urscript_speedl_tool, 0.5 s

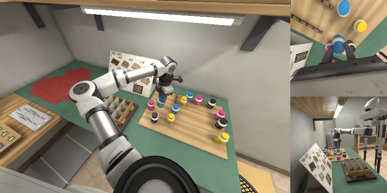R 104 467 437, 0 100 0, 36 0 -93, 35. Base. Head 14 46. Camera 623, 0 72 70, 100 0 0

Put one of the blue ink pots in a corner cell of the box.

speedl(in_tool([-0.155, -0.112, -0.078, 0.00, 0.00, 0.00]), a=5)
rq_move(187)
set_base([0.000, 0.000, 0.000])
set_head([0.00, 0.00])
